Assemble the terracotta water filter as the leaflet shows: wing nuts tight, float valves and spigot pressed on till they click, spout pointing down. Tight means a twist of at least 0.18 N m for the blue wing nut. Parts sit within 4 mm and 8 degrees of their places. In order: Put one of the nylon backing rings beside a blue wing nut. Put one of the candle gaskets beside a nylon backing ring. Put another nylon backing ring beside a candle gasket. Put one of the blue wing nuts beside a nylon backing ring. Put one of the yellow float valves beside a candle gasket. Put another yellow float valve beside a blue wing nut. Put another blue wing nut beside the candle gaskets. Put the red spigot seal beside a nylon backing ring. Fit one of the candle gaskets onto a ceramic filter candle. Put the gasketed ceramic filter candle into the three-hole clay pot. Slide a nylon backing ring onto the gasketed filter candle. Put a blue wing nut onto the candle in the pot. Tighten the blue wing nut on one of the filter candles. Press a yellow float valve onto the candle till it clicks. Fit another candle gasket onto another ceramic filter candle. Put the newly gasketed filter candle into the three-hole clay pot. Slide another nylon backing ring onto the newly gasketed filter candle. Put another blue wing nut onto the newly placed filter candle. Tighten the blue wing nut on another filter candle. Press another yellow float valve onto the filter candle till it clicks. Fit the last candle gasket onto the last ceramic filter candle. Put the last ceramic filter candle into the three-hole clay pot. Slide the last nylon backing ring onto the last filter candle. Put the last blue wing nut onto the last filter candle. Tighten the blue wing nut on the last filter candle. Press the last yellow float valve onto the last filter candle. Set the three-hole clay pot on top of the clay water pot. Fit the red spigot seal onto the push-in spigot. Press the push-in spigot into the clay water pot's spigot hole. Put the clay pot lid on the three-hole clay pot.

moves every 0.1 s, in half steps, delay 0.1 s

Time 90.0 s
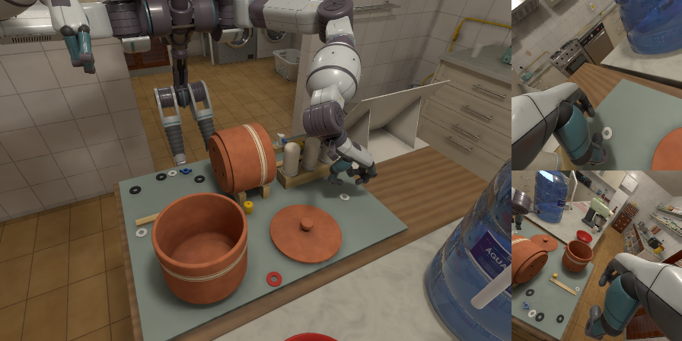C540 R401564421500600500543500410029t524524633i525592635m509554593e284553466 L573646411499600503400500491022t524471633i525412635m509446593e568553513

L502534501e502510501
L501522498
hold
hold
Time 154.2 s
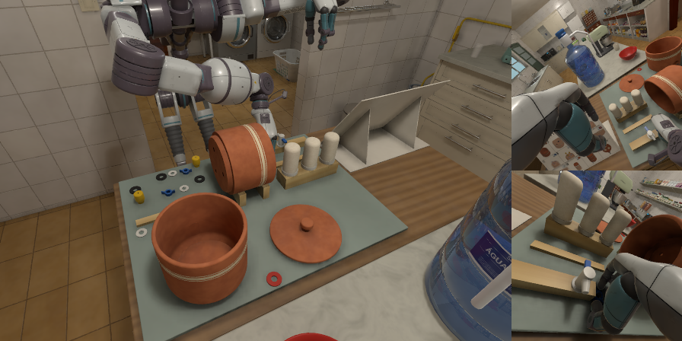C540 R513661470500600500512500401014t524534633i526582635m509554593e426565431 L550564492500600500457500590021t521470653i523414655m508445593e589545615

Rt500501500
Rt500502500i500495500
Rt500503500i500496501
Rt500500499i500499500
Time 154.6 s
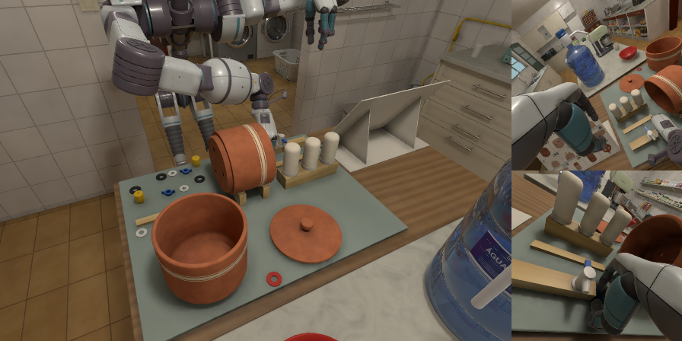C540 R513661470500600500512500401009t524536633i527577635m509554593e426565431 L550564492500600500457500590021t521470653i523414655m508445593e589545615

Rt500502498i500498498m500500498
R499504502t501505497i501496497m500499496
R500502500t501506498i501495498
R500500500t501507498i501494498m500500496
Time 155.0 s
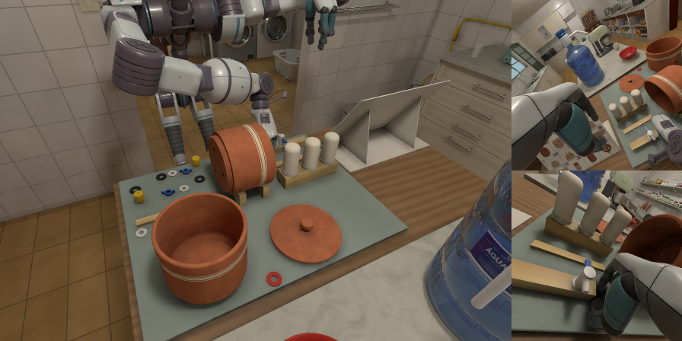C540 R513661470500600500512500401008t524537632i527576634m509554591e426565431 L550564492500600500457500590021t521470653i523414655m508445593e589545615

Rm500500496
R500502500i501494498m500500496
Rm500500496
Rm500500496
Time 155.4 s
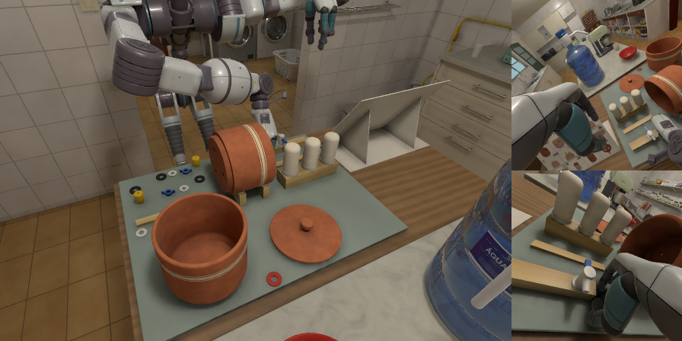C540 R513661470500600500512500401007t524537632i527575634m509554586e426565431 L550564492500600500457500590021t521470653i523414655m508445593e589545615

hold
Rm500500496
hold
hold
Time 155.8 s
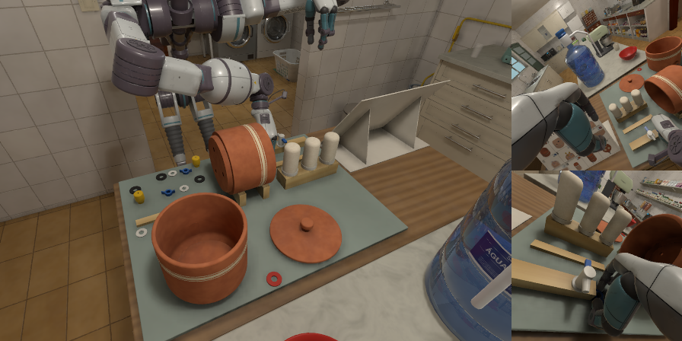C540 R513661470500600500512500401007t524537632i527575634m509554582e426565431 L550564492500600500457500590021t521470653i523414655m508445593e589545615

R500492500m500502498
R500480500
R500456500
R495438502502498501500e487458494
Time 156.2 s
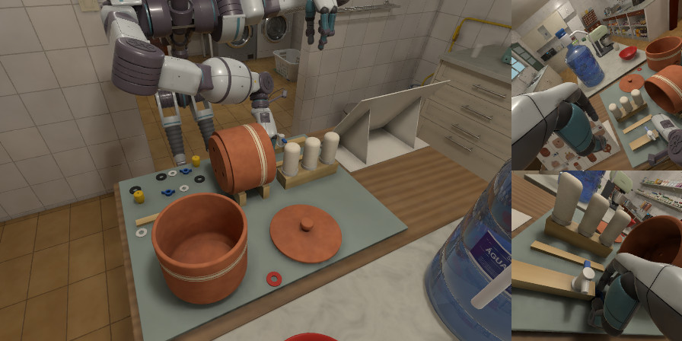C540 R513659470500600500512500401008t524538632i527575635m509556579e426565431 L550564492500600500457500590021t521470653i523414655m508445593e589545615

R476422509501492503500e474442490
R454414518502486505500e459436487
R439412522502482505500e445436485
R431414518504480506500e434436484
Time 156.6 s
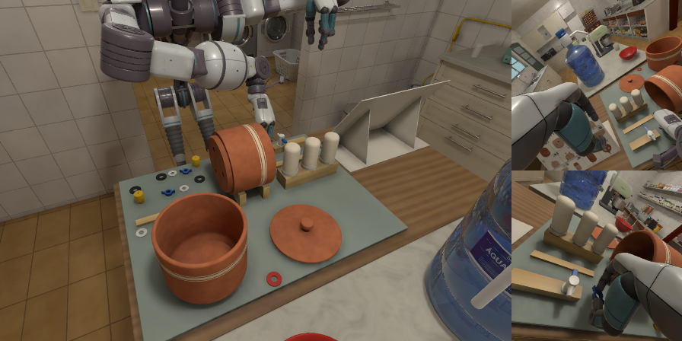C540 R509644471498600500517500401008t524538632i527575635m509556578e421554429 L550564492500600500457500590021t521470653i523414655m508445593e589545615

R426420511506478507500e421440485
R421424502507478508500e404444483
R417432489510478507500e383452484
R409442477514480509500e365464487
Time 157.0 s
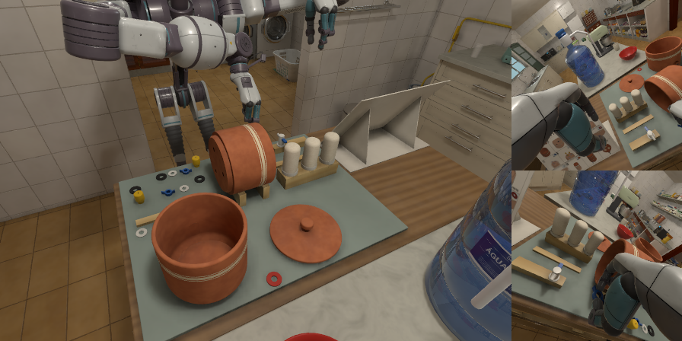C540 R494627474495600502531504405008t524538632i527575635m509556578e405542425 L550564492500600500457500590021t521470653i523414655m508445593e589545615

R408452461514480509500e349472492
R407464449514482507500 Le500498500
R406474442514484507500
R405490439514484507500e337516516
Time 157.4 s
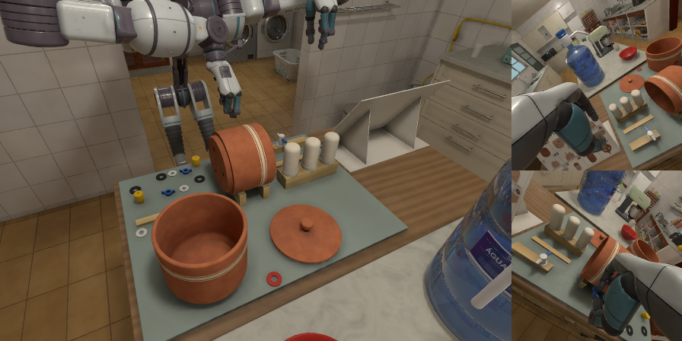C540 R475617467489599509544513411008t524538632i527575635m509556578e375536423 L550564492500600499457501590021t521470653i523414655m508445593e588544615

R409492435512484503500e339514527
R409506435511484501500e345524537
R410518437507486499500
R413524436504486497500
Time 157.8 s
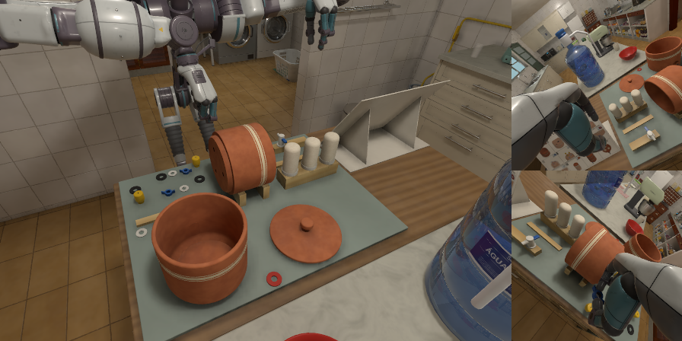C540 R456616455485597517553522418008t524538632i527575635m509556578e342540428 L550564492500600500457500590021t521470653i523414655m508445593e589545615

R413540441502488496500
R417548443498488495500e383544560
R418556448494488493500e387542566
R421560451491488491500e396544570
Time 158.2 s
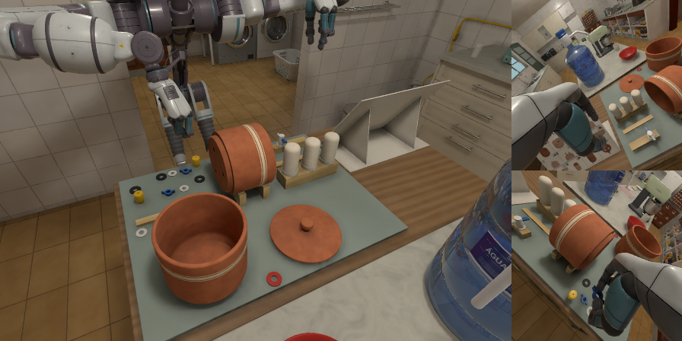C540 R439623443486598517561522424008t524538632i527575635m509556578e315549439 L550564492500600500457500590021t521470653i523414655m508445593e589545615

R420564458490488489500e396546579
R419570461488488488500e402544584
R421570462486490487500
R425572467486490487500
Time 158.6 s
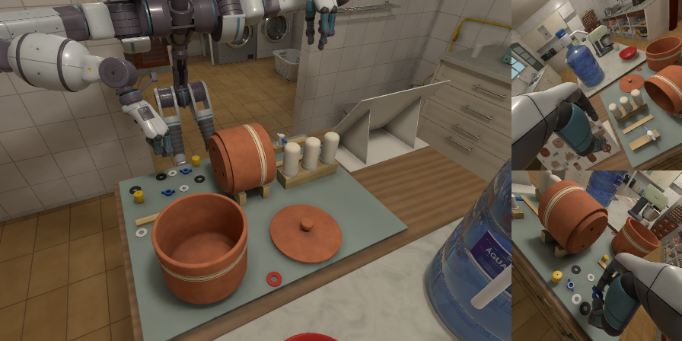C540 R423636433492599509569512429008t524538632i527575635m509556578e294558454 L550564492500600500457500590021t521470653i523414655m508445593e589545615

R441570474487492490500
R459570483492494494500
R480560491495498496500
R494548495
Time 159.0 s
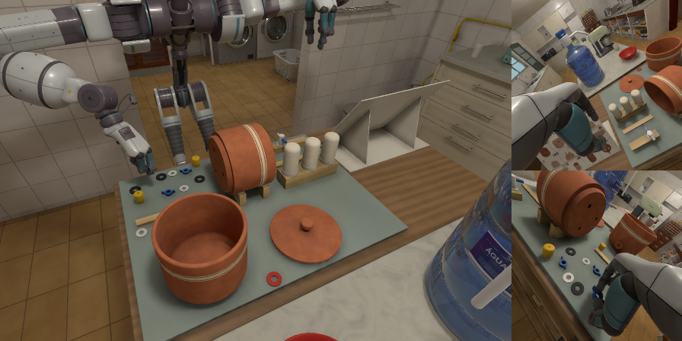C540 R410651427499600501574502433008t524538632i527575635m509556578e283564467 L549564492500600500457500590021t521470653i523414655m508445593e589545615

R500528500
hold
hold
hold
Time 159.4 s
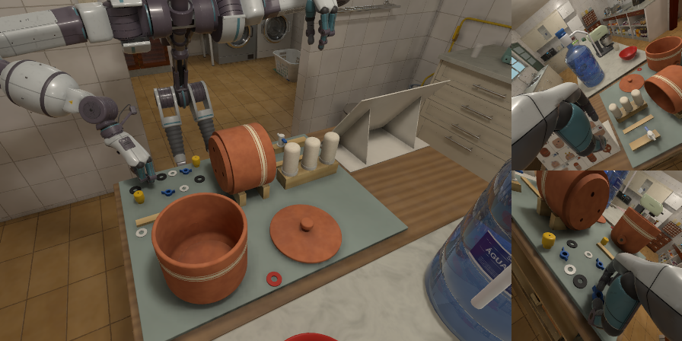C540 R410658427500600501574501433008t524538632i527575635m509556578e283566467 L550564492500600500457500590021t521470653i523414655m508445593e589545614

R500502500
R501506498
R501510498
R500512500
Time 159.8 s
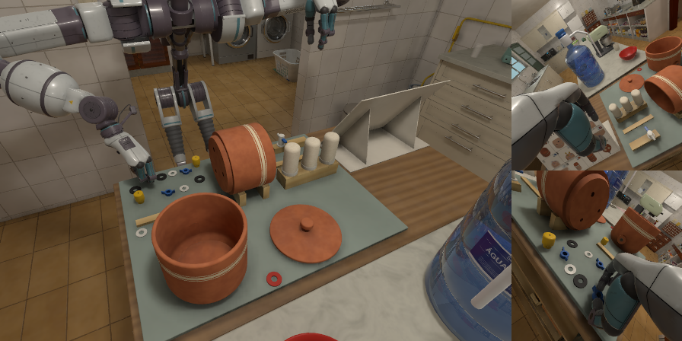C540 R409658427500600500574500433008t524538632i527575635m509556578e283566467 L550564492500600500457500590021t521470653i523414655m508445593e589545614

R499510502
R500508500
R500506500
R500506500
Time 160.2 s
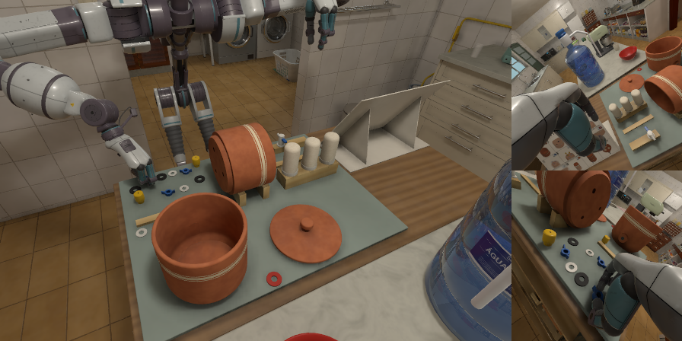C540 R409660427500600500574501433008t524538632i527575635m509556578e283566467 L550564492500600500457500590021t521470653i523414655m508445593e589545614

R500506500
R500506500
R500500500
hold
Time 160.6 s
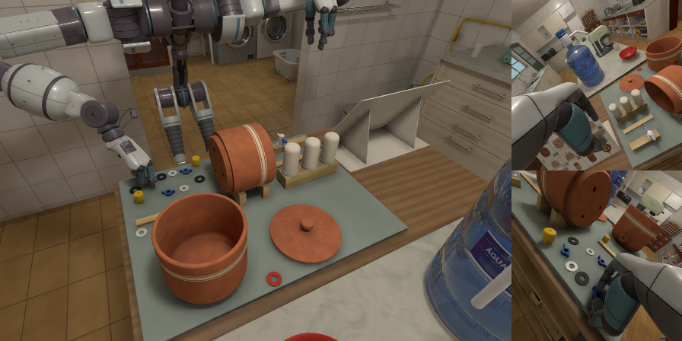C540 R409661427500600500574500433008t524538632i527575634m509556578e284567466 L550564492500600500457500590021t521470653i523414655m508445593e589545614

hold
hold
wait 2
Rt501505499
Rt500503500i500497499
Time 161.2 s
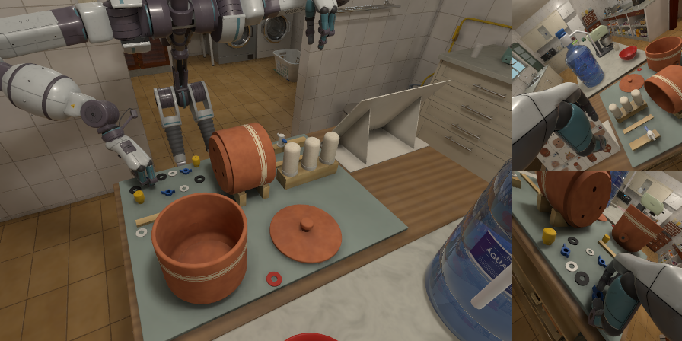C540 R409661427500600500574500433008t524538632i527575635m509556578e284567466 L550564492500600500457500590021t521470653i523414655m508445593e589545614

Rt500500499i500499500
Rt500500499i500501500
Rt500499499
Ri500502500
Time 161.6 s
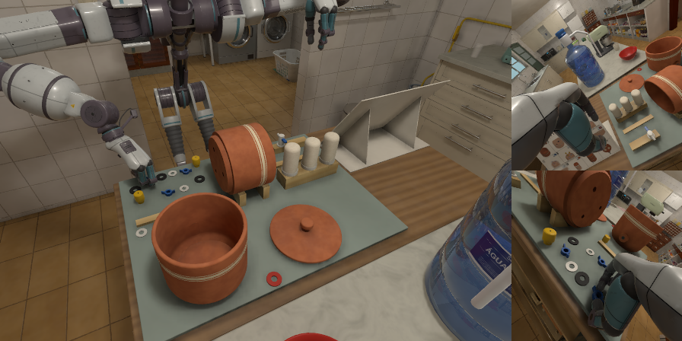C540 R409661427500600500574500433009t524537633i527576635m509556578e284567466 L550564492500600500457500590021t521470653i523414655m508445593e589545614

Rt500498500i500502500
Rt500494501i499507500m500500502
Rt501493501i499509500m500499507
Rt500496500i498509500m500498509
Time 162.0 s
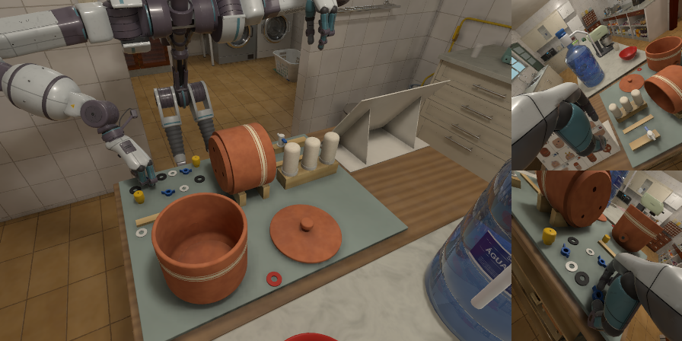C540 R409661427500600500574500433013t524534633i527579635m509556579e284567466 L550564492500600500457500590021t521470653i523414655m508445593e589545614

Rt500501500i498507500m500498509
Rt500502500i499504501m500500507
Rm500500505
hold
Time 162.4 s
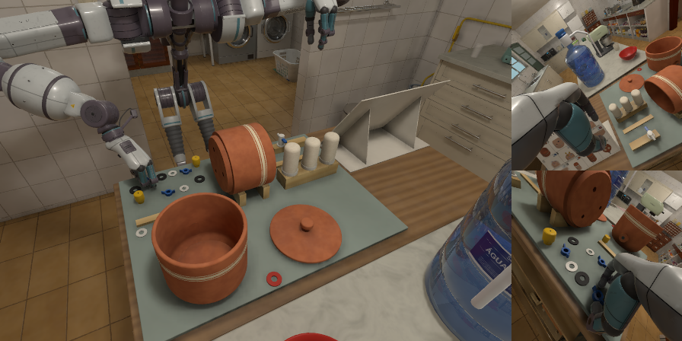C540 R409661427500600500574500433019t524531633i525588634m509554589e284567466 L550564492500600500457500590021t521470653i523414655m508445593e589545614

Ri500500501m500500502
R500490500
R500470500t500498500i499502501
R508448497t500494500i499504500
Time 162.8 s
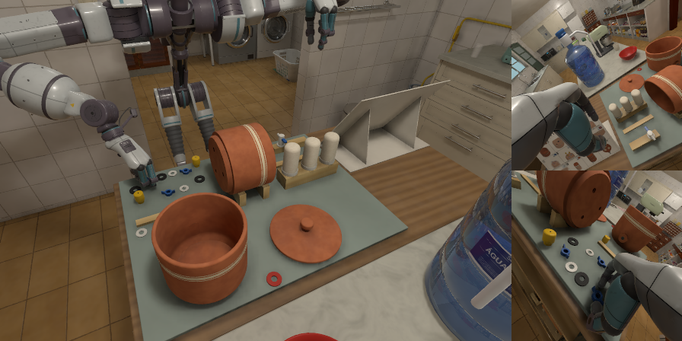C540 R409659427500600500574500433019t524531633i525588635m509554593e283566467 L550564492500600500457500590021t521470653i523414655m508445593e589545614

R520432490498500504500t500493500
R547440476497500507500
R577462459496500509500
R597482449495500511500e598484396
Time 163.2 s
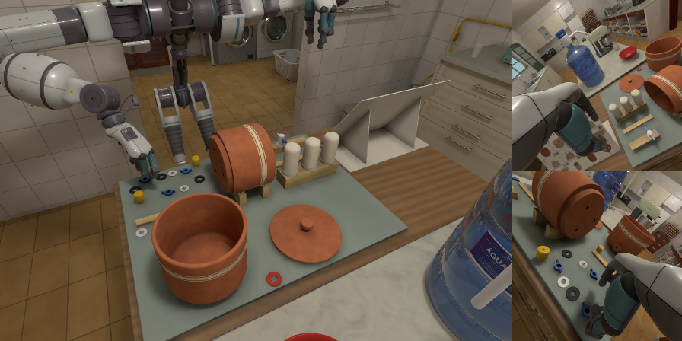C540 R415647424497600499574501433028t524525633i524592635m509554593e285564464 L549564493500600500457500590021t521470653i523414655m508445593e589545614

R602486444495500511500e608480399
R599482445493498510500e606480411
R596480448494498508500e608484423
R596476448495498506500e605482433
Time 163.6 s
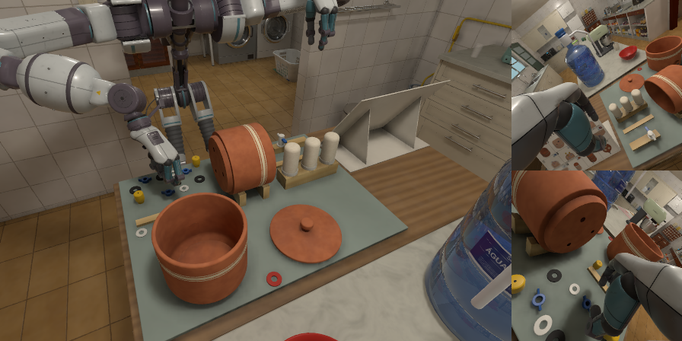C540 R436645412490599495574505433028t524524633i524592635m509554593e306561444 L550564492500600500457500590021t521470653i523414655m508445593e589545614

R595476445496496505500e603482442
R594476443496494503500e591482453
R594472443496492503500e590484459
R593470444497490501500e592484464
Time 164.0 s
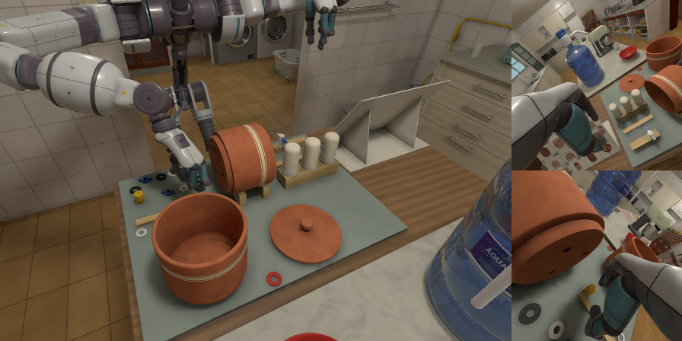C540 R455640401486599493576506435028t524524633i524592635m509554593e327557432 L550564492500600500457500590021t521470653i523414655m508445593e589545614

R594472447497490501500e588486469
R594476447498492499500e591488472
R594480447500494500500e593490476
R594484443497500501500e596496479
